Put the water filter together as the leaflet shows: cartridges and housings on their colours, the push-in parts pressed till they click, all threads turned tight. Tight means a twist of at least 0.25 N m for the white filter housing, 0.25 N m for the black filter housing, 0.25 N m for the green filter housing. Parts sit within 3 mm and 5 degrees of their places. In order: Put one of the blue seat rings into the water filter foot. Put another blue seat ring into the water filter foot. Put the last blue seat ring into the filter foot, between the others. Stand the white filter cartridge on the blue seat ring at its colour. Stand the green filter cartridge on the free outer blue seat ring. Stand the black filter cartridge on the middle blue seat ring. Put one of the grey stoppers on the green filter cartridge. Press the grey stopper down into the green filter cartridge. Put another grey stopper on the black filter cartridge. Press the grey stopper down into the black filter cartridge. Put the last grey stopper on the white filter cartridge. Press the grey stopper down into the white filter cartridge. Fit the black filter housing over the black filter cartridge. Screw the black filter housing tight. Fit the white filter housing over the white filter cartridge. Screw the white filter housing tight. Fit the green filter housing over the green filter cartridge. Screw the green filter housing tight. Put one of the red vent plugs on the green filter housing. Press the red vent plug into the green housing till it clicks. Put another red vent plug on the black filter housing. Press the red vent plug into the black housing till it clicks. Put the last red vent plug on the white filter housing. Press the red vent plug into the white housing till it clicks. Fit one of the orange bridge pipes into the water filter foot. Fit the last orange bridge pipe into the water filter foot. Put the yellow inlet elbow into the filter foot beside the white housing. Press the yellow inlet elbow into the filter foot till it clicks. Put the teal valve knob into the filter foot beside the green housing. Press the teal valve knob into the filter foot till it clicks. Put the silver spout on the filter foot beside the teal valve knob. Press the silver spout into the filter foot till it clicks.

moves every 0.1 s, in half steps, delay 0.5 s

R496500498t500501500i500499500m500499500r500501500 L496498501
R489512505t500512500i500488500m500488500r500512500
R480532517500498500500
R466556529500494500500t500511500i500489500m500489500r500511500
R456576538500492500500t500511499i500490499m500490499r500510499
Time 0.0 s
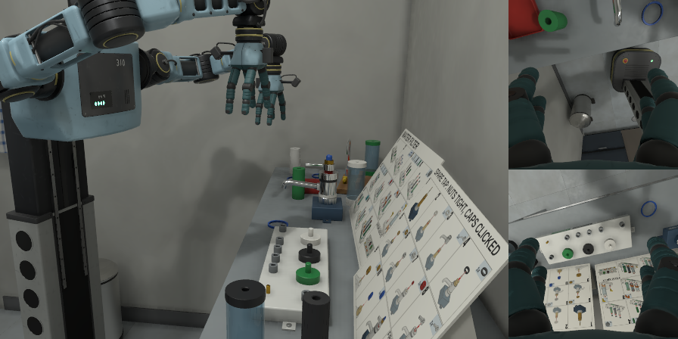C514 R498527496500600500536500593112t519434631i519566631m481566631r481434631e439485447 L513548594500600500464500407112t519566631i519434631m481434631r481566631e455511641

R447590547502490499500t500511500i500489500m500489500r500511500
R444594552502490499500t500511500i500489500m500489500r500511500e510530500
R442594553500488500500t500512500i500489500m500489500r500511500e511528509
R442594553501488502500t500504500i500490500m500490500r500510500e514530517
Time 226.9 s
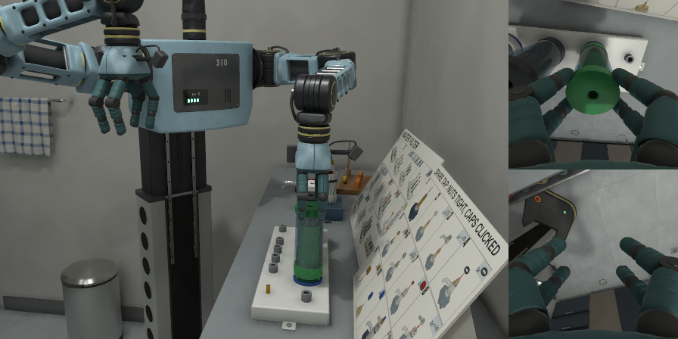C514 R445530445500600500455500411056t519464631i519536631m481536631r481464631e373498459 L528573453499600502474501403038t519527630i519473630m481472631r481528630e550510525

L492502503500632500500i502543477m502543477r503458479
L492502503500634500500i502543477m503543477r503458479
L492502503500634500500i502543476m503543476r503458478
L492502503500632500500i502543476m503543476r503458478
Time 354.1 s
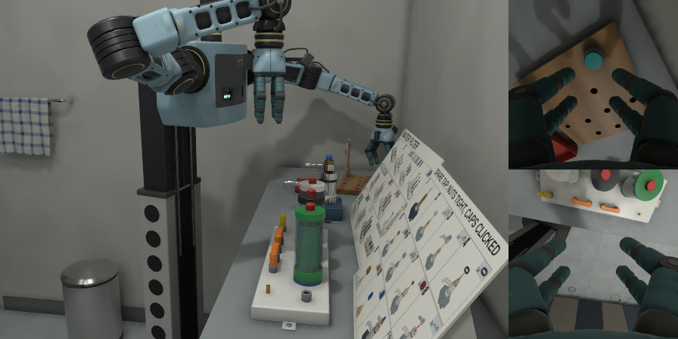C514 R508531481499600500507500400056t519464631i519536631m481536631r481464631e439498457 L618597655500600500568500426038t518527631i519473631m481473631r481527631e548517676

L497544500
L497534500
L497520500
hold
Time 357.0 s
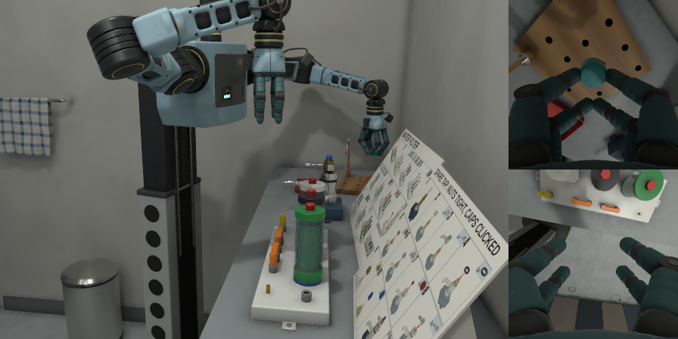C514 R508531481499600500507500400056t519464631i519536631m481536631r481464631e439498457 L604581638501600500554500416022t518519630i519481631m481494627r481507627e543513682

L417452404498522501500
L416456402498520501500
L415460404498520501500
Re503500500 L412466403500522503500e548484439
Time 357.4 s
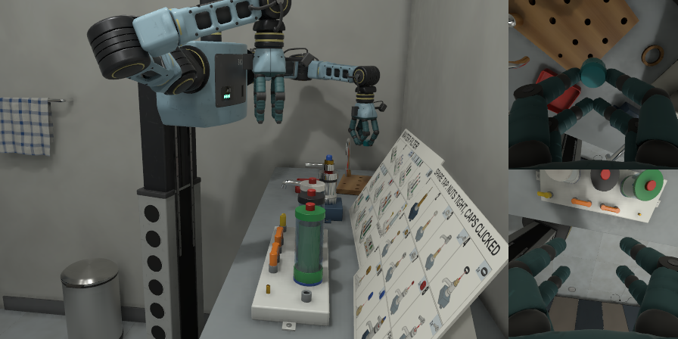C514 R508531481499600500507500400056t519464631i519536631m481536631r481464631e439498457 L589569620501600500541500409022t518519630i519481631m481494627r481507627e543510682

L411470401500522503500e550484428
L410476400500522503500e550484415
L410484400498520501500e547486408
L408494401498520501500
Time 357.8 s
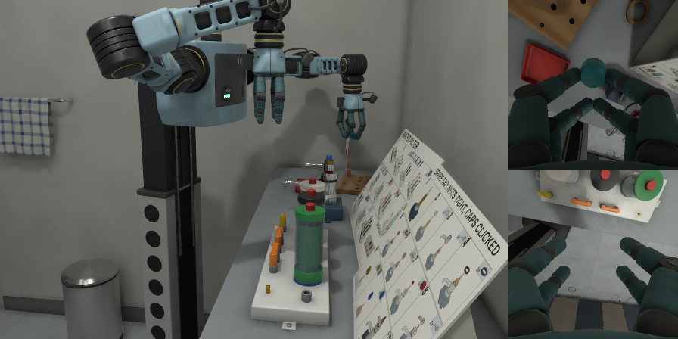C514 R508531481499600500507500400056t519464631i519536631m481536631r481464631e439498457 L574561603501600500529500404022t518519630i519481631m481494627r481507627e549509675

L406502402498520501500
L406512402500522503500
L407520404500522503500
L409532405498522501500
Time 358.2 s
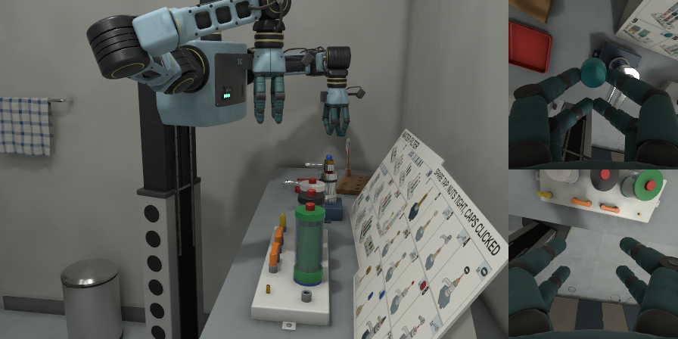C514 R508531481499600500507500400056t519464631i519536631m481536631r481464631e439498457 L560556587501600501517500402022t518519630i519481631m481494627r481507627e556506665

L410544407497520502500
L413556412497520502500
L417564417498520501500
L424572424497520500500
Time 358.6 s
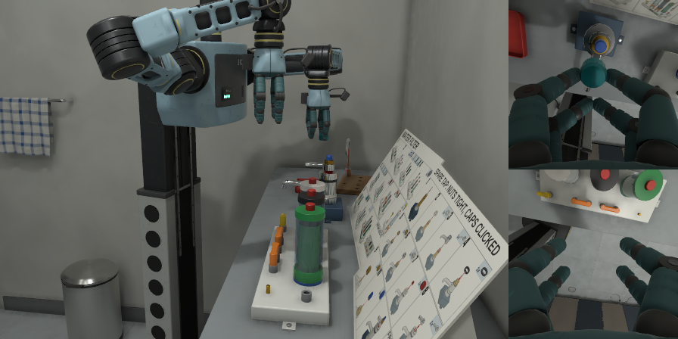C514 R508531481499600500507500400056t519464631i519536631m481536631r481464631e439498457 L544557570501600501505501400022t518519630i519481631m481494627r481507627e563505646

L429574430497520500500
L444566444496516501500
L457552460
L475532478498504501500
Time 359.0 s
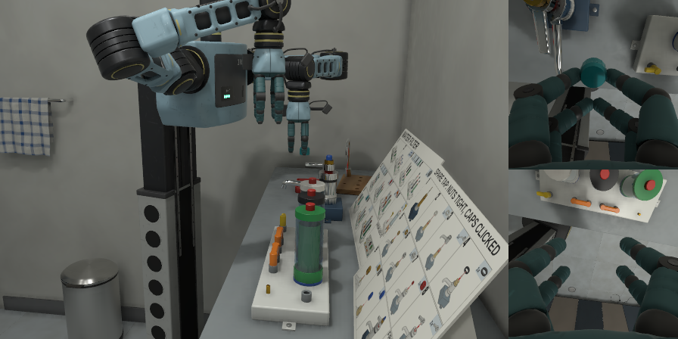C514 R508531481499600500507500400056t519464631i519536631m481536631r481464631e439498457 L527567552500600501491501400022t518519630i519481631m481494627r481507627e563509618

hold
hold
hold
hold
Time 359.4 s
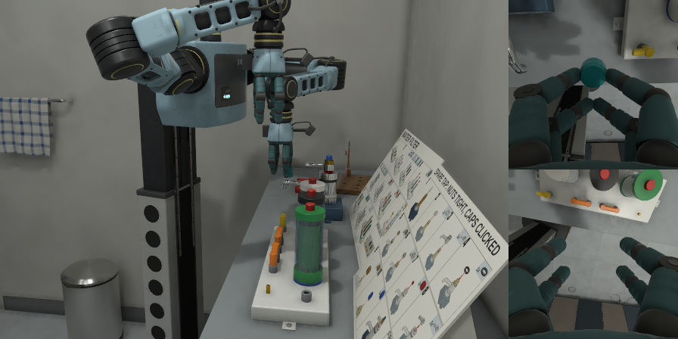C514 R508531481499600500507500400056t519464631i519536631m481536631r481464631e439498457 L517578542501600501481501402022t518519630i519481631m481494627r481507627e559514606

hold
hold
hold
L501500504
hold
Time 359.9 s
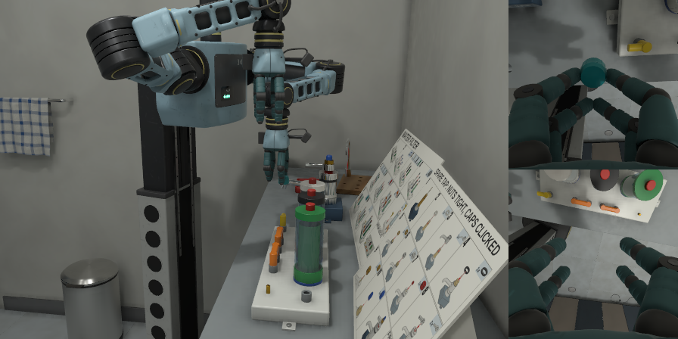C514 R508531481499600500507500400056t519464631i519536631m481536631r481464631e439498457 L515580539500600500480500402022t518519630i519481631m481494627r481507627e557516603

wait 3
B500495500
Lt500489497i500519492 B501487500
B503477500
B504469500
L495500493 B504461499
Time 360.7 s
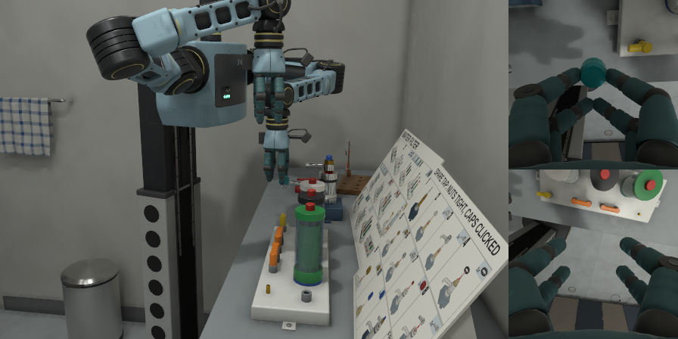C514 R508531481499600500507500400056t519464631i519536631m481536631r481464631e439498457 L515581540500600500480500402022t518519630i519481631m481494627r481507627e557516603

B504454499
B505449499
B505445500
B505443500
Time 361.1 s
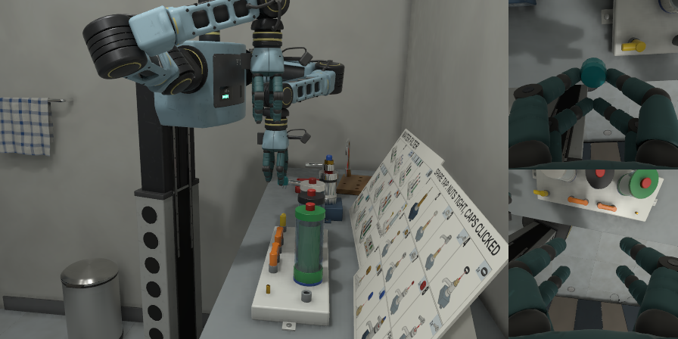C514 R506530475499600500507500400056t519464631i519536631m481536631r481464631e437498448 L514580534500600500480500402022t518519631i519481631m481494627r481507627e555516594

B506443499
B506444499
B505447499
B505451500
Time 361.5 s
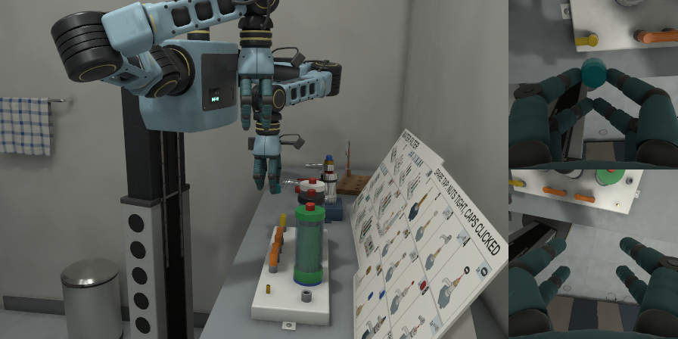C514 R500531454499600500507500400056t519464631i519536631m481536631r481464631e430498427 L507580513500600500480500402022t518519631i519481631m481494627r481507627e548516573

Li500518493 B504457500
B503464500
B503471499
B502480499
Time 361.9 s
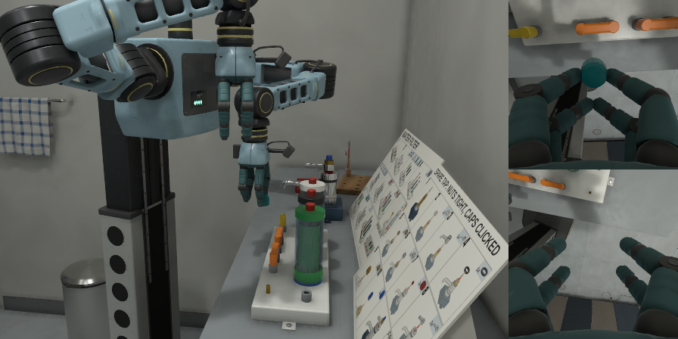C514 R493531433500600500506500400056t519464631i519536631m481536631r481464631e424498410 L500581492500600500480500402022t518519631i519481631m481494627r481507627e543516555

B501490500
hold
hold
hold
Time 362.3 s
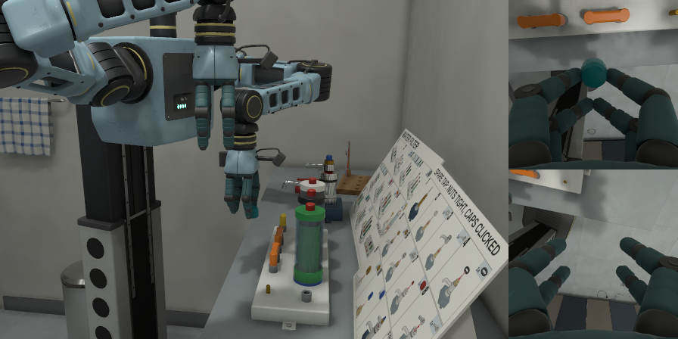C514 R486531413500600500506500400056t519464631i519536631m481536631r481464631e417498388 L494581472500600500480500402022t518519631i519481631m481494627r481507627e536516534

hold
hold
hold
hold
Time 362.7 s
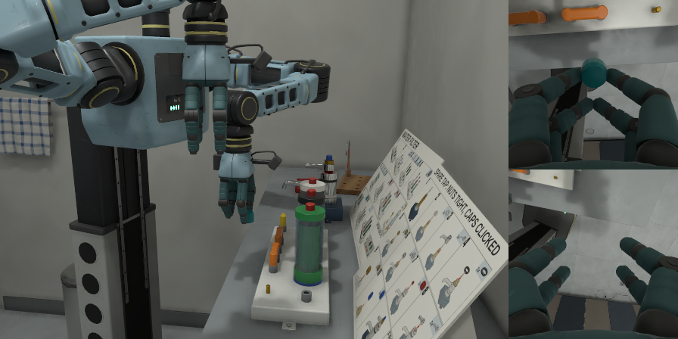C514 R485531409500600500506500400056t519464631i519536631m481536631r481464631e417498386 L493581468500600500480500402022t518519631i519481631m481494627r481507627e535516532

hold
R499498506 L506512481500504500500
L514524454500510500500
L525534424500514500500
